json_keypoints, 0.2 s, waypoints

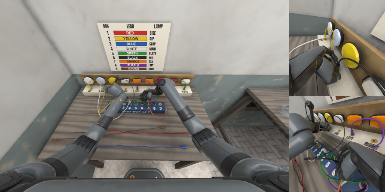R 556 15 77, -59 56 -57, 80 49 -35, 0, tips 12 37 107, 25 57 111, 6 45 63, -14 43 56. L 722 260 56, 69 -16 -71, -11 -99 12, 1, tips 18 -35 108, 25 -59 109, 6 -45 63, -14 -43 56. Base. Head 0 49. Camera 127 0 630, 66 0 -75, 0 -100 0
{"right": {"points": [627.7, -52.2, 146.4, 548.5, 10.6, 80.9, 564.5, 20.3, 73.9], "thumb": [12.2, 36.8, 107.4], "index": [24.8, 56.9, 110.9], "middle": [5.6, 45.0, 63.1], "ring": [-13.6, 43.0, 55.5]}, "left": {"points": [640.0, 279.0, 140.9, 721.2, 249.5, 57.0, 723.5, 269.9, 54.6], "thumb": [17.6, -34.8, 107.8], "index": [25.0, -58.7, 108.9], "middle": [5.6, -45.2, 63.2], "ring": [-13.5, -42.7, 56.4]}, "base": [0.0, 0.0, 0.000], "head": [0.000, 0.850]}

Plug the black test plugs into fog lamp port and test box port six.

{"right": {"points": [629.5, -50.1, 142.3, 550.3, 12.6, 76.9, 566.3, 22.4, 69.9], "thumb": [18.7, 48.3, 102.3], "index": [23.7, 43.9, 102.4], "middle": [5.6, 45.0, 62.5], "ring": [-13.6, 43.1, 55.5]}, "left": {"points": [641.4, 279.1, 137.1, 722.2, 249.8, 52.8, 724.4, 269.9, 50.4], "thumb": [21.8, -56.4, 95.5], "index": [23.0, -38.5, 94.5], "middle": [5.6, -45.1, 63.3], "ring": [-13.7, -42.6, 56.5]}, "head": [0.002, 0.850]}
